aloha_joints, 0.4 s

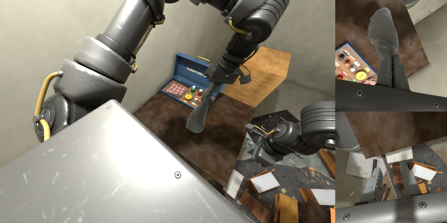R joints 108 16 -121 121 -59 2 -80, 429 -134 215, 0 0 -100, 100 3 0, 31. L joints 123 10 -122 97 -71 42 40, 483 145 362, -23 10 -97, -75 61 25, 2. Torso joints 834. Head 42 55. Camera 104 48 719, 43 38 -82, 67 -74 0
[2.148, 0.181, -2.125, 1.687, -1.239, 0.733, 0.704, 0.02, 1.883, 0.275, -2.110, 2.110, -1.038, 0.037, -1.405, 0.28, 0.834, 0.732, 0.958]

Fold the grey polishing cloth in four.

[2.139, 0.099, -2.120, 1.615, -1.238, 0.752, 0.654, 0.05, 1.883, 0.285, -2.112, 2.121, -1.039, 0.032, -1.397, 0.28, 0.834, 0.729, 0.959]
